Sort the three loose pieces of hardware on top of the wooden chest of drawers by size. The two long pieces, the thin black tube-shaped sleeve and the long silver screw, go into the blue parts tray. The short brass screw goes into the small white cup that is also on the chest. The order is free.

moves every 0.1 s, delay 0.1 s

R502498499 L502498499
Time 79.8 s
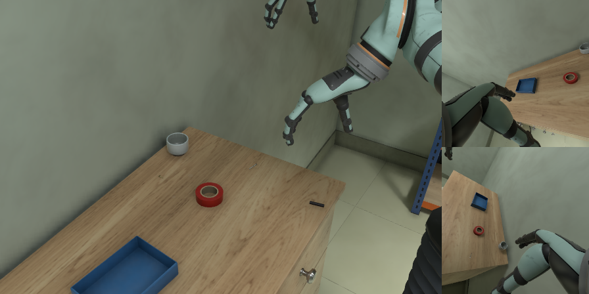C537 R538599491500600500402500478081t513490603i518589604m503590605e621583527 L537608401500600500598500522080t513510603i518411604m503410605e588576337

Rm500499500
Ri498500500m500484499
Ri496500500m500463488 L501499499
Ri496500500m501453468
Ri497500500m502464463
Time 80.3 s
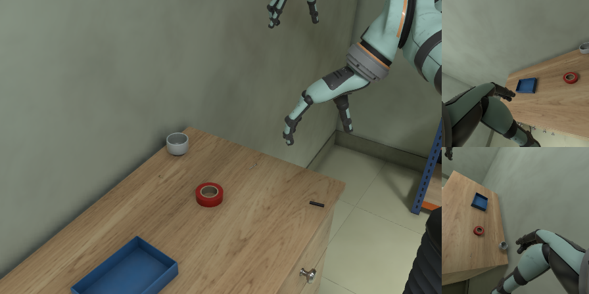C537 R538599491500600500402500478073t513490603i515589604m503562599e621582527 L537608401500600500598500522080t513510603i518411604m503410605e588576337

Rm501484473
Rm501496488
Rm500498494
Rm500500496
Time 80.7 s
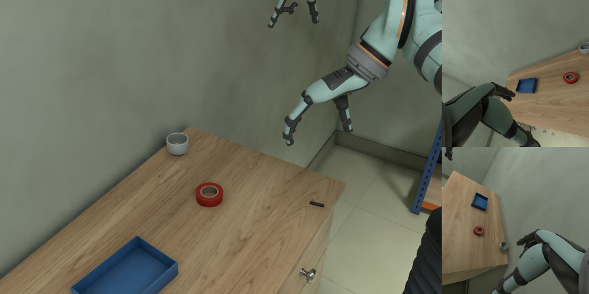C537 R538599491500600500402500478061t513490603i513589604m505537566e621582527 L537608401500600500598500522080t513510603i518411604m503410605e588576337

R502503495500498500500t500506501i500495501m500500497
R503509489500495500500t500509500i499490498
R505516483500491500500t500512495i500488494
R506522478500487500500t500513488i500487487
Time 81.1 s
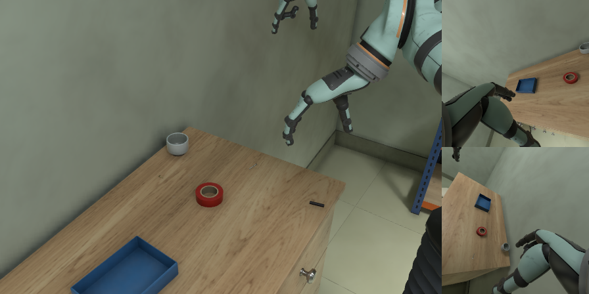C537 R538602488500600500404500473049t513497604i513580604m505537563e621583527 L537608401500600500598500522080t513510603i518411604m503410605e588576337

R507529472500485500500t500511488i500489489
R508534467500485501500t500511491i500490493
R509537465500485500500t501511496i501490498
R509538465499485500500t501509498i501490499
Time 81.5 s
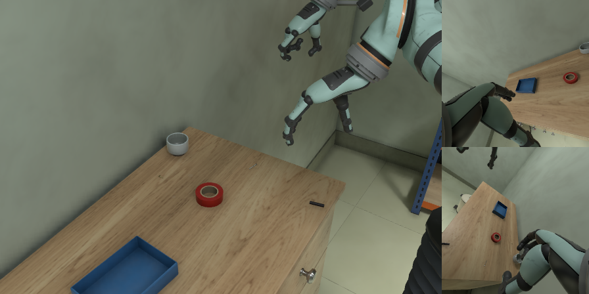C537 R541616475500600501412500453027t513511592i513566592m505537563e621584528 L537608401500600500598500522080t513510603i518411604m503410605e588576337

R508538466499485500500t501510499i501495500
R508539466500485500500t501508500i501495500
R508540467500486500500t500501500i500498499
R508541468499486500500t500501499i501492497m500500498
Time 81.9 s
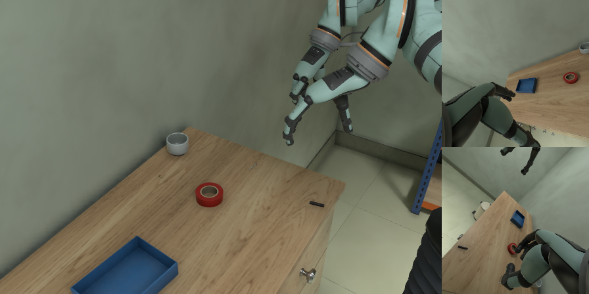C537 R544634461500600501425501434012t514522591i514557592m505537563e614588528 L537608401500600500598500522080t513510603i518411604m503410605e588576337

R508541469499485500500t500497500i500498500m500500499
R508542470500485500500t500502500i500499501m500500501
R507542473500485500500t500505499i500497500m501500500
R506540476500485501500t501511496i502490496m500500498
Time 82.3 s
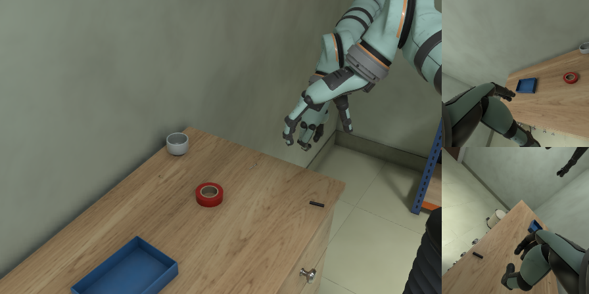C537 R546651449500600500439501421012t514521591i515554591m505536562e600599528 L537608401500600500598500522080t513510603i518411604m503410605e588576337

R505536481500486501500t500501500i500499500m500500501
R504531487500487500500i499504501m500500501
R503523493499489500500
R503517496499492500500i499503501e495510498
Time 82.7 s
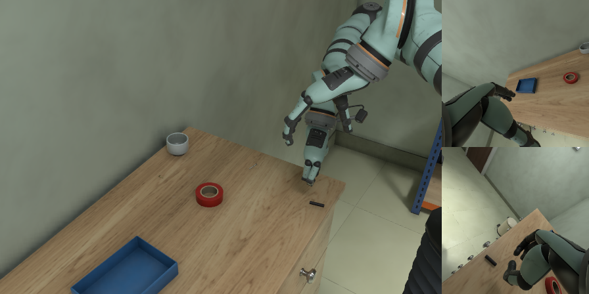C537 R548669441500600500460500408006t514526590i515552591m505536562e591613526 L537608401500600500598500522080t513510603i518411604m503410605e588576337

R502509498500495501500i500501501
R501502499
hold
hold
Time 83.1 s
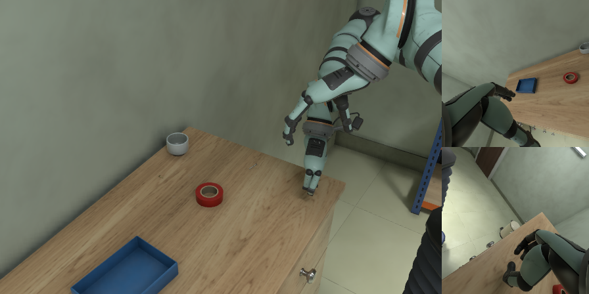C537 R548673440499600500466500406009t514524590i515554592m506536562e589615525 L537608401500600500598500522080t513510603i518411604m503410605e588576337

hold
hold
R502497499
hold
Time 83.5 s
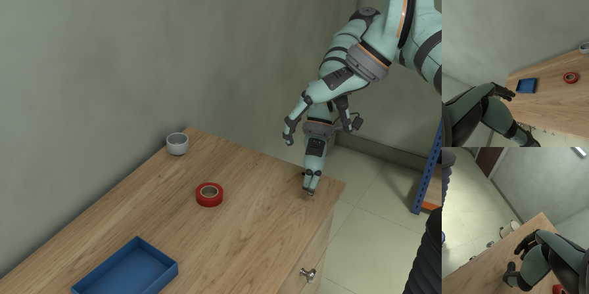C537 R548673440499600500466500406009t514524590i515554592m506536562e589615525 L537608401500600500598500522080t513510603i518411604m503410605e588576337

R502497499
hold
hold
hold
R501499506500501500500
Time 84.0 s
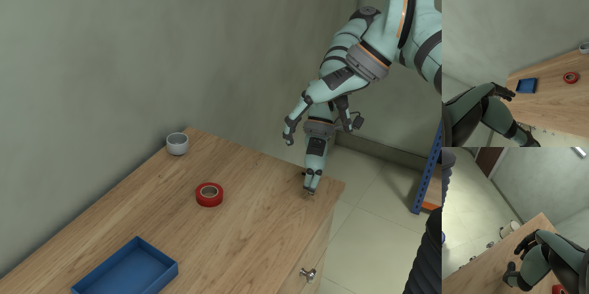C537 R549672440499600500466500406009t514524590i515554592m506536562e589615525 L537608401500600500598500522080t513510603i518411604m503410605e588576337

R501499514500503500500
R501498521500504500500
R501498526500505500500
R501499530501505499500
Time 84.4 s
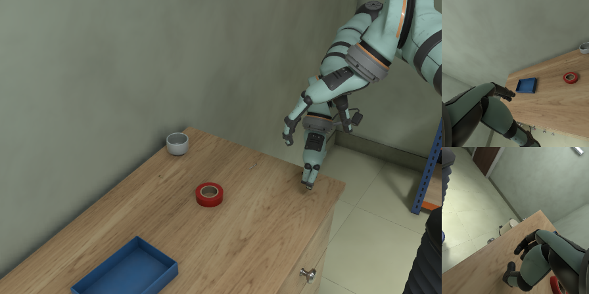C537 R548672444500600500463500407009t514524590i515554592m506536562e594611528 L537608401500600500598500522080t513510603i518411604m503410605e588576337

R501500532501505499500
R500499529500505500500
R500499524500505500500
R501499517501504500500
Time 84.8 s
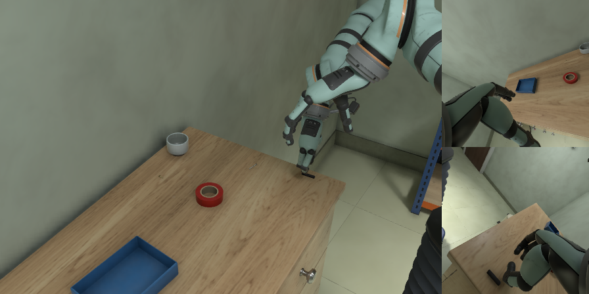C537 R548672459500600500455500411009t514524590i515554592m506536562e603602530 L537608401500600500598500522080t513510603i518411604m503410605e588576337

R501499511501502500500
R501499505
hold
hold
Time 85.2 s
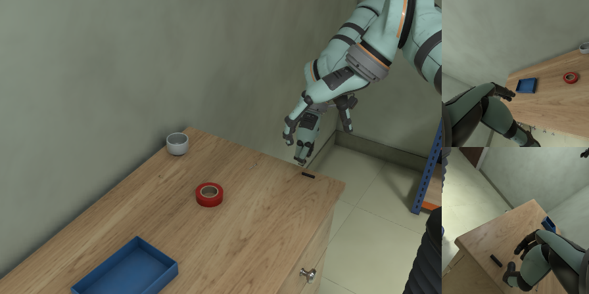C537 R548673465500600500452500412009t514524590i515554592m506536562e606598530 L537608401500600500598500522080t513510603i518411604m503410605e588576337

hold
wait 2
R502498498
hold
R502499499
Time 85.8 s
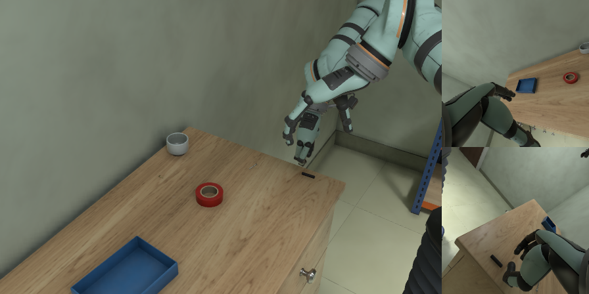C537 R548673465500600500452500412009t514524590i515554592m506536562e606598530 L537608401500600500598500522080t513510603i518411604m503410605e588576337

hold
hold
R503504499t500498500i499502500
R505511498
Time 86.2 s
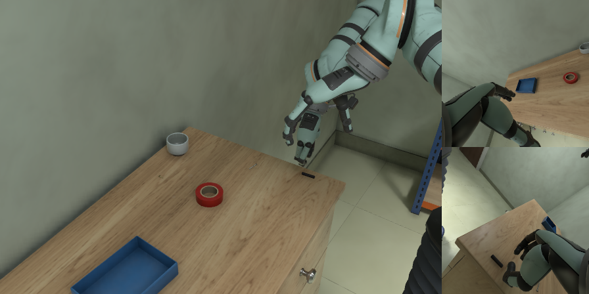C537 R548673465500600500452500412009t514524590i515554592m506536562e606598530 L537608401500600500598500522080t513510603i518411604m503410605e588576337

R506515497i500502500
R506516498
R505514499
R503510499
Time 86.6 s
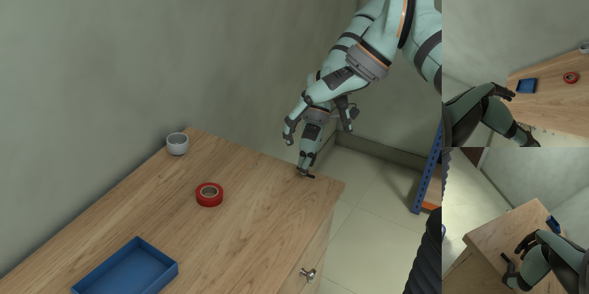C537 R550679464500600500452500412012t514522590i514557592m506536562e605601531 L537608401500600500598500522080t513510603i518411604m503410605e588576337

R502506499
R502504499
R501503499
R500502498
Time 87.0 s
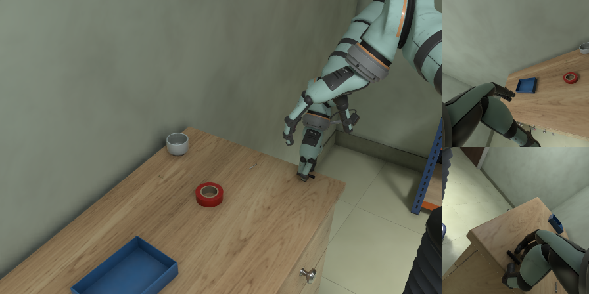C537 R551683464500600500452500412012t514522590i515557592m506536562e604604531 L537608401500600500598500522080t513510603i518411604m503410605e588576337

hold
hold
Rt501503500i500498501
Rt500505500i500496501
R501499500
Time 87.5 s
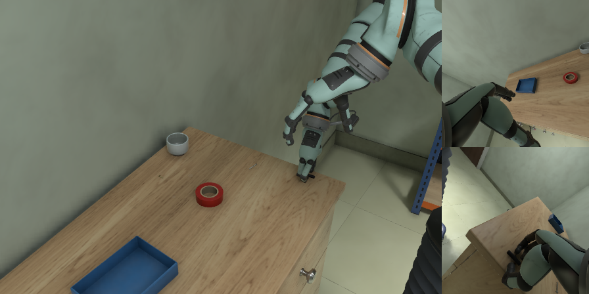C537 R550684464500600500452500412011t514522590i515555591m506536562e604605531 L537608401500600500598500522080t513510603i518411604m503410605e588576337

R501499500t500503500i500496501
Rt500502500i500496500
Ri500496500
Rt500502500i500496500
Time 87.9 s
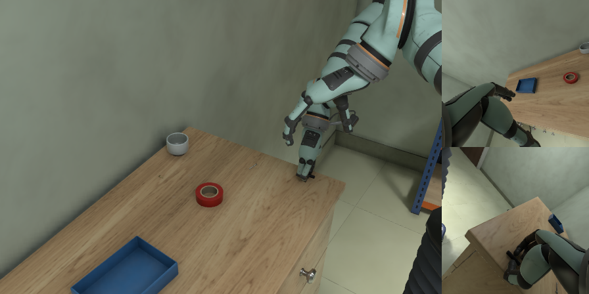C537 R550684464500600500452500412004t514527590i515550591m506536562e604605531 L537608401500600500598500522080t513510603i518411604m503410605e588576337

Rt500503500i500496501
Rt500503500i500496501
Rt500504500i500496500
R502500500t500500499i500499499
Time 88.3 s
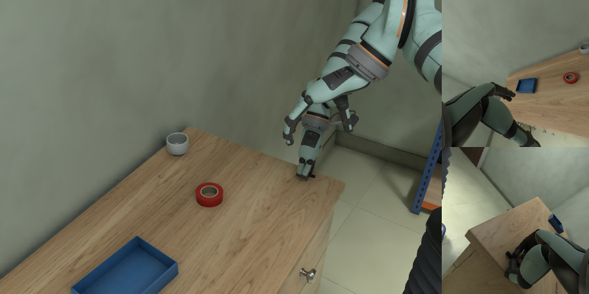C537 R550684464500600500452500412000t514530591i516546592m506536562e604605531 L537608401500600500598500522080t513510603i518411604m503410605e588576337

Rt501503498i501498498m500500498
Rm500500497
Ri501497499
Ri500497499m500500497
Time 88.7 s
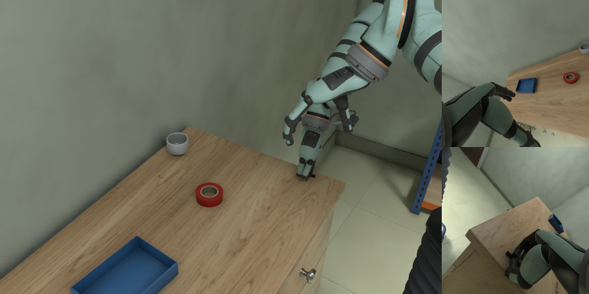C537 R550684464500600500452500412000t515530590i516545591m506537561e604605531 L537608401500600500598500522080t513510603i518411604m503410605e588576337

Rt500503499m500500497
hold
R501498499m500500497
R501495499
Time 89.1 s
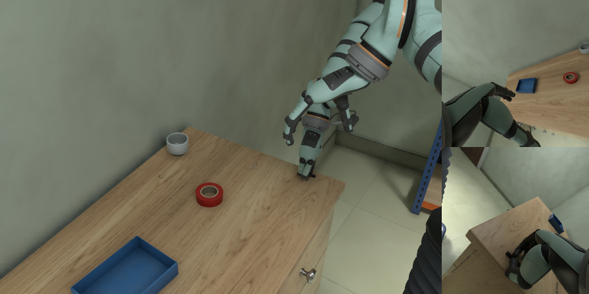C537 R550684464500600500452500412000t515530590i516545591m506537557e604605531 L537608401500600500598500522080t513510603i518411604m503410605e588576337

R501492499
R501489499
R501488499499501501500
R501486499499503501500
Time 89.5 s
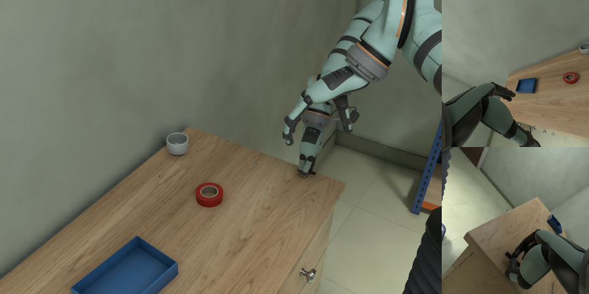C537 R550681464500600500452500413000t515531590i516545591m506537555e604603531 L537608401500600500598500522080t513510603i518411604m503410605e588576337

R500483498498505501500
R495478494497508502500
R488475489496510503500
R478477481496511503500
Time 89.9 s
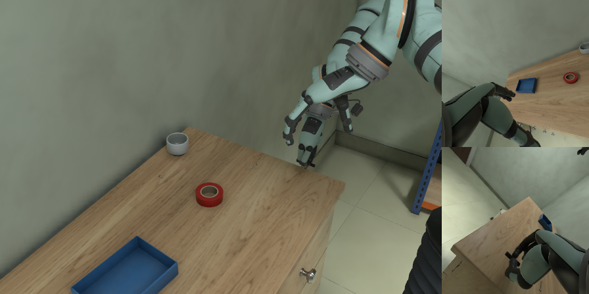C537 R548673462497600497443496418000t515531590i516545591m506537555e607598530 L537608401500600500598500522080t513510603i518411604m503410605e588576337

R470481474496511503500
R464487470496512504500
R461493468496512504500
R460496467496511504500
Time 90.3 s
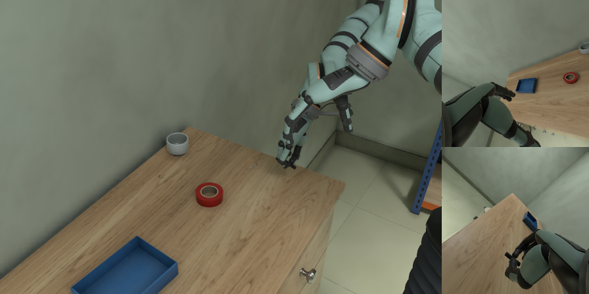C537 R534667451492599491430489429000t515531590i516545591m506537555e598607529 L537608401500600500598500522080t513510603i518411604m503410605e588576337

R460497466497511505500
R461497466497512505500
R461498466497512506500
R461498466497512506500
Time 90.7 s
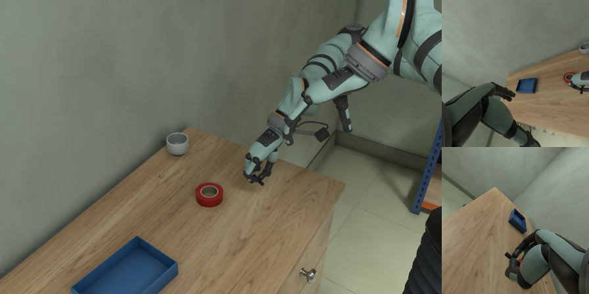C537 R515666437485598488420481443000t515531590i516545591m506537555e581624520 L537608401500600500598500522080t513510603i518411604m503410605e588576337

R461498466498512506500
R461499466498511506500
R461499466498511506500
R461498467498512506500
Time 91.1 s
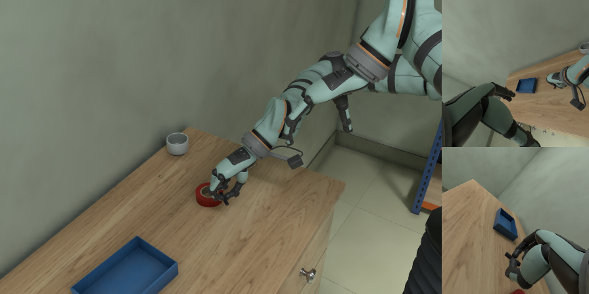C537 R500666424478597488414474456000t515531590i516545591m506537555e568634503 L537608401500600500598500522080t513510603i518411604m503410605e588576337

R461498466499512506500
R461499466499511506500
R462499466499511506500e484501445
R464499467499512506500e488496443
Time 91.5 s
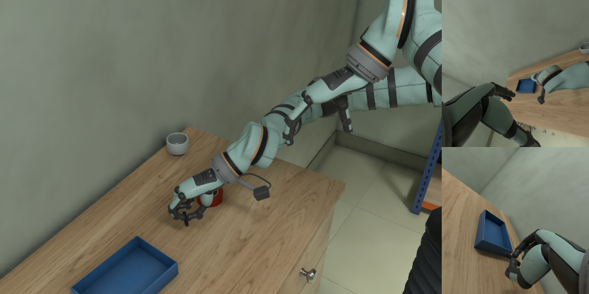C537 R481665409469594489410467472000t515531590i516545591m506537555e559639481 L537608401500600500598500522080t513510603i518411604m503410605e588576337

R466498470499512506500
R471499474500511506500
R478500479500510506500
R484499484500507505500
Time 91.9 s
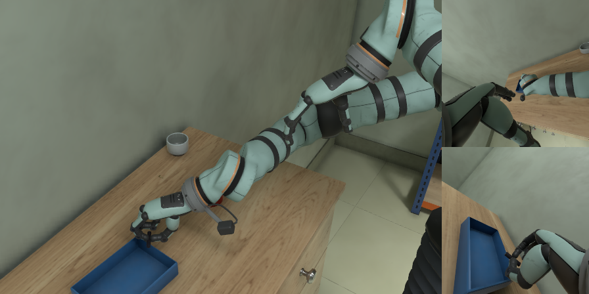C537 R464665396460592495409460491000t515531590i516545591m506537555e555636457 L537608401500600500598500522080t513510603i518411604m503410605e588576337

R490499489501505504500
R496499495
hold
hold
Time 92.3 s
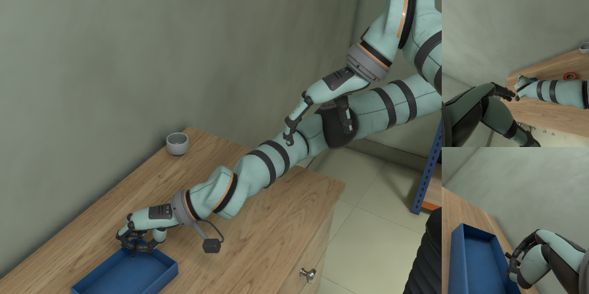C537 R459665392456590498410456496000t515531590i516545591m506537555e556633443 L537608400500600500598500522080t513510603i518411604m503410605e588576337

hold
hold
hold
R503498502
hold
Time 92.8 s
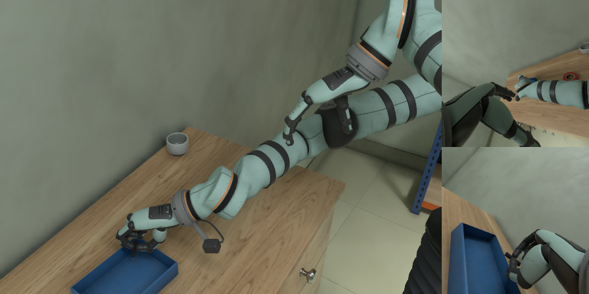C537 R459666392456590498410456496000t515531590i516545591m506537555e556633443 L537608401500600500598500522080t513510603i518411604m503410605e588576337

hold
Ri501496498m500501499
hold
R502499500
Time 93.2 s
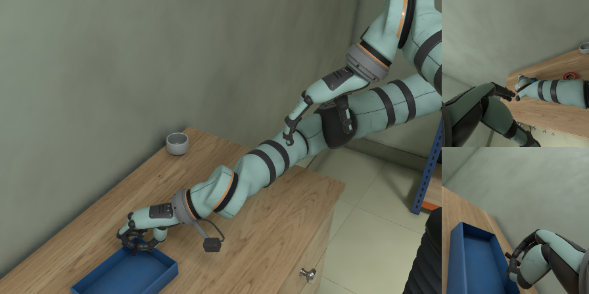C537 R460666392456590498410456496000t515531590i516545591m506537555e556634444 L537608401500600500598500522080t513510603i518411604m503410605e588576337

R502504499
R503509498
R503514498
R503517498
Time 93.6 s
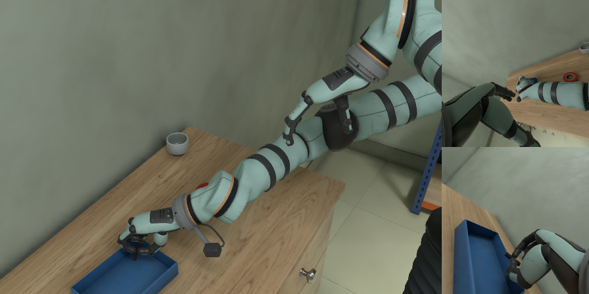C537 R460669392456590498410456496000t515531590i516545591m506538554e556634443 L537608401500600500598500522080t513510603i518411604m503410605e588576337

R503515499
R502511500
R502507500
R503503500i500497498
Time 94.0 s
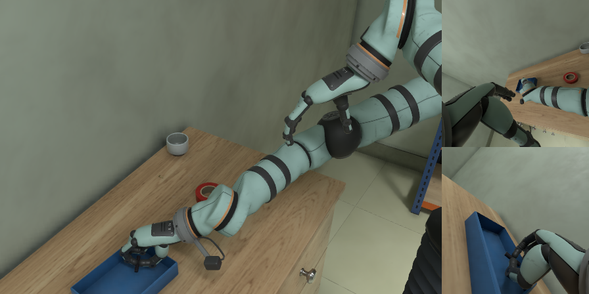C537 R460676391456590498410456496000t515531590i516545591m506538554e558637440 L537608401500600500598500522080t513510603i518411604m503410605e588576337

R503501501t500501500i500499500
Rt500499500i500501500
Rt500498500
Rt500497500i500502500
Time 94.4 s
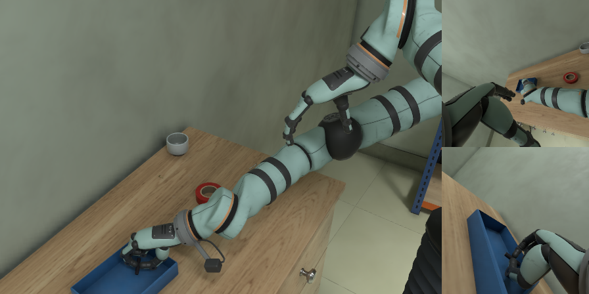C537 R460677391456590498410456496000t515530590i516546592m506538554e558637440 L537608401500600500598500522080t513510603i518411604m503410605e588576337

Rt500496500i500506500m500500501
Ri499507500m500499504
Rm500499506
Rm500499506
